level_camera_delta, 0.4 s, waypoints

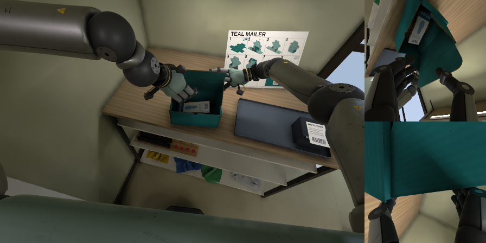R 142 502 574, -93 37 3, -37 -90 -24, 117, tips 0 -68 145, 23 66 146, 0 66 147, -23 66 147. L 9 366 415, 41 70 58, -43 -41 80, 44, tips 0 31 145, 23 -30 147, 0 -30 147, -23 -30 146. Base. Head 6 54. Camera 1483, 0 82 58, 100 0 0

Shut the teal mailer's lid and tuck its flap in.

R500500500500500500499t500500500i500498501m500500500r500500500 L531469494519547509499t500500500i500500500m500500500r500500500 B500500500 E499500
